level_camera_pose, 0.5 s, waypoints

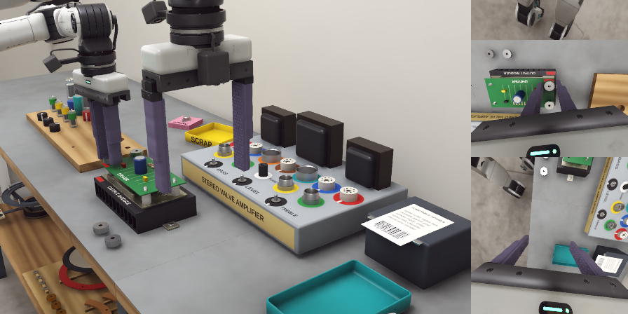R -49 272 648, 0 100 0, 83 0 56, 108. L -260 381 1002, 1 100 0, -68 1 74, 34. Camera 1288, -1 36 93, 100 3 0
R488568412500600500583500556108 L435595500501600500432501574034

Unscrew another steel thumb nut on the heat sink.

L435595500500600500543500590034
